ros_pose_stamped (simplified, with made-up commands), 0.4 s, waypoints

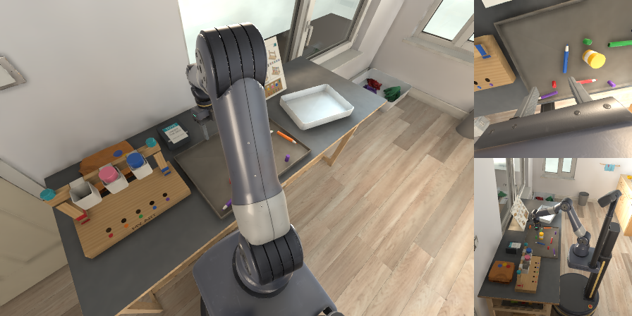R 523 -94 214, -14 -4 -99, 20 -98 1, 62. Base. Camera 5 115 784, 51 -31 -80, -52 -86 0
pose: {position: {x: 0.5227, y: -0.0940, z: 0.2136}, orientation: {x: 0.992, y: 0.102, z: -0.072, w: 0.011}}
gripper: {position: 0.0617}
base: {forward: 0.0000, left: 0.0000, turn_left: 0.000}

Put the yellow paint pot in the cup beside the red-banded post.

pose: {position: {x: 0.5182, y: -0.2321, z: 0.1399}, orientation: {x: 0.989, y: 0.122, z: -0.084, w: 0.013}}
base: {forward: 0.0000, left: -0.0002, turn_left: 0.000}
